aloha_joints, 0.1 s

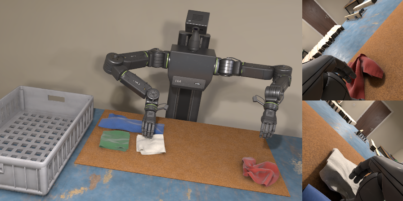R joints 94 50 -115 118 25 -59 93, 554 -166 27, 26 1 -97, 96 5 26, 40, tips 13 13 104, 18 66 105, 3 65 105, -11 65 103, -24 67 92. L joints 114 73 -115 103 82 -46 22, 559 352 127, 8 -3 -100, -98 20 -9, 41, tips 13 -13 104, 18 -66 106, 3 -66 105, -11 -66 102, -23 -67 92. Torso joints 620. Base. Camera 1856 -92 807, -91 -6 -41, -11 99 10
[1.989, 1.279, -2.011, 1.789, 1.430, -0.808, 0.382, 0.50, 0.013, -0.013, 0.104, 0.018, -0.066, 0.106, 0.003, -0.066, 0.105, -0.011, -0.066, 0.102, -0.023, -0.067, 0.092, 1.645, 0.873, -2.008, 2.058, 0.429, -1.026, 1.619, 0.50, 0.013, 0.013, 0.104, 0.018, 0.066, 0.105, 0.003, 0.065, 0.105, -0.011, 0.065, 0.103, -0.024, 0.067, 0.092, 0.620, 0.000, 0.000, 0.000]

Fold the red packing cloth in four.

[1.989, 1.279, -2.011, 1.789, 1.430, -0.808, 0.383, 0.50, 0.013, -0.013, 0.104, 0.018, -0.066, 0.106, 0.003, -0.066, 0.105, -0.011, -0.066, 0.102, -0.024, -0.067, 0.092, 1.646, 0.876, -2.006, 2.073, 0.429, -1.038, 1.621, 0.50, 0.013, 0.013, 0.104, 0.018, 0.066, 0.105, 0.004, 0.066, 0.105, -0.011, 0.065, 0.102, -0.024, 0.067, 0.092, 0.620, 0.000, 0.000, 0.000]
